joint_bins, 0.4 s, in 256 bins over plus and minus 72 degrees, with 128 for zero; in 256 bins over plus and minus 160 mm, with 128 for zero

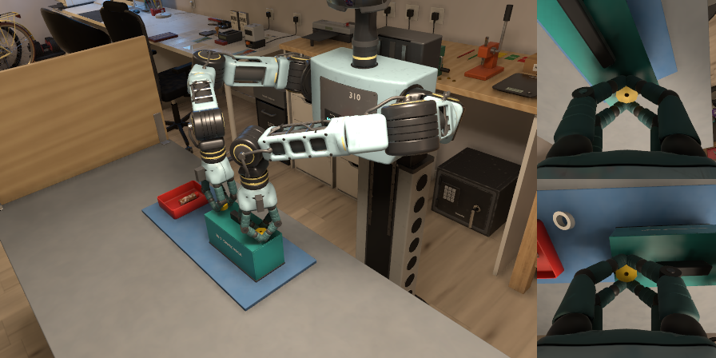R joints 106 26 -103 91 104 -84 -27, 489 -75 124, 0 0 -100, 0 100 0, 0, tips 19 -6 129, 19 6 129, -19 5 128, -19 -5 128. L joints 114 25 -114 92 112 -77 33, 486 81 124, 0 0 -100, -89 46 0, 0, tips 19 5 128, 19 -6 129, -19 -4 128, -19 5 128. Torso joints 670. Base. Camera 916 725 753, -49 -68 -53, -78 62 -8

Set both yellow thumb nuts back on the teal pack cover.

132 127 122 128 132 132 212 0 128 128 128 128 128 128 128 128 128 128 128 128 123 130 135 129 123 124 45 0 128 128 128 128 128 128 128 128 128 128 128 128 128 128 128 128
